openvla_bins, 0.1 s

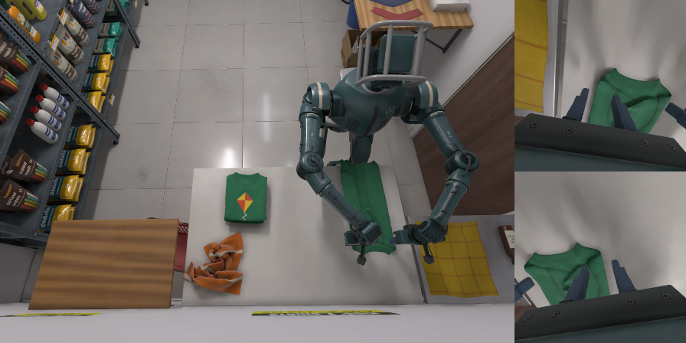R 393 285 1101, 11 39 91, -99 5 9, 42. L 564 279 1097, -6 39 92, -100 -1 -6, 42. Base. Camera 1182, -2 -40 -92

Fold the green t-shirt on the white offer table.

128 129 130 128 128 128 97 128 129 130 128 128 128 97 128 128 128
